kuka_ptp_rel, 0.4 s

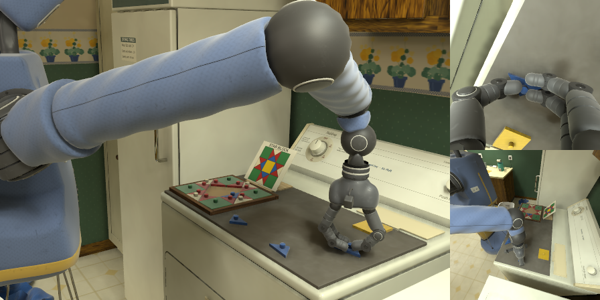R joints 118 43 -125 103 -71 16 14, 772 -316 23, 0 0 -100, -69 73 0, 5, tips 0 -16 158, 15 9 159, -15 12 160. Torso joints 646. Base. Camera 153 -1168 523, 33 91 -25, 94 -33 1

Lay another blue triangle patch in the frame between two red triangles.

PTP_REL {A1 2.01, A2 -0.97, A3 0.78, A4 0.76, A5 -1.18, A6 2.00, A7 1.98}
GRIP(0.0)
SET_middle({middle_x 0.0, middle_y -1.0, middle_z 0.3})
